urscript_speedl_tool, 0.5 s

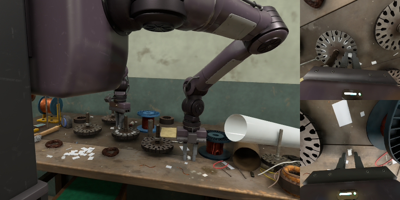R 168 351 703, 0 100 0, 100 0 -8, 24. L -151 300 947, -1 100 -1, -80 0 60, 12. Base. Camera 1123, 1 17 99, 100 -3 0

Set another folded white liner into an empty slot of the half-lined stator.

speedl(in_tool([0.000, 0.000, 0.000, 0.00, 0.00, 0.00]), a=5) # right
rq_move(199) # right
speedl(in_tool([0.001, 0.000, 0.009, 0.00, 0.00, 0.00]), a=5) # left
rq_move(236) # left
set_base([0.000, 0.000, 0.000])
